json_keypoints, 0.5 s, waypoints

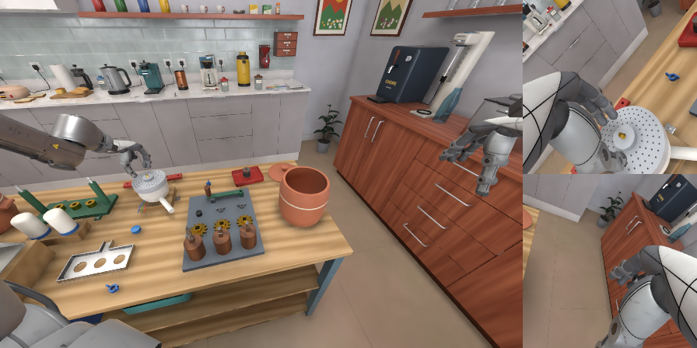R 567 -291 373, 0 0 -100, 100 0 0, 104, tips 9 -10 133, 25 112 135, 7 113 135, -11 113 131. L 521 638 196, 0 -1 -100, -99 -12 0, 45, tips 14 -20 134, 26 -81 136, 6 -82 135, -11 -44 70. Base. Head 18 38. Camera 137 27 610, 75 24 -62, 31 -95 0
{"right": {"points": [567.8, -290.8, 492.7, 505.5, -290.8, 373.0, 629.2, -290.7, 372.5], "thumb": [8.8, -9.9, 133.1], "index": [24.9, 112.2, 134.9], "middle": [6.5, 112.7, 135.3], "ring": [-11.4, 113.1, 131.3]}, "left": {"points": [521.2, 638.9, 316.1, 489.0, 634.3, 196.0, 553.8, 642.1, 196.1], "thumb": [13.5, -19.9, 134.3], "index": [26.1, -81.1, 135.5], "middle": [6.5, -81.6, 135.2], "ring": [-10.6, -43.9, 69.8]}, "base": [0.0, 0.0, 0.000], "head": [0.313, 0.665]}

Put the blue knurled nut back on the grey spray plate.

{"right": {"points": [566.9, -290.0, 493.3, 504.9, -290.0, 373.4, 628.6, -289.9, 373.2]}, "left": {"points": [456.8, 625.9, 300.4, 431.9, 604.6, 180.5, 481.1, 646.8, 180.3], "thumb": [13.5, -20.4, 134.1], "index": [26.0, -80.5, 135.5], "middle": [6.4, -82.2, 135.1], "ring": [-10.6, -43.9, 70.1]}, "base": [0.1, 0.2, 0.000]}
